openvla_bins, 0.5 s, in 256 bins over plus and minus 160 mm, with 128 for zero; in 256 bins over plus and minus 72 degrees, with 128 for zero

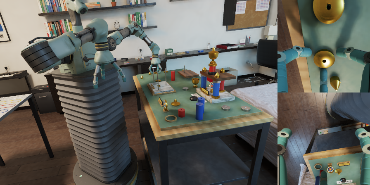R -152 -58 810, 10 92 37, 54 -36 76, 142, tips 0 -82 147, 71 41 147, -71 41 147. L 178 -202 1649, 10 92 37, 60 24 -76, 58, tips 0 37 138, 32 -19 138, -32 -19 138. Base. Camera 463, -10 -92 -37

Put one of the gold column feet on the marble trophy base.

128 128 128 128 128 128 255 128 128 128 128 128 128 128 128 128 128 133 130 128 128 128 76 128 124 124 122 132 125 134 131 125 128 128 128
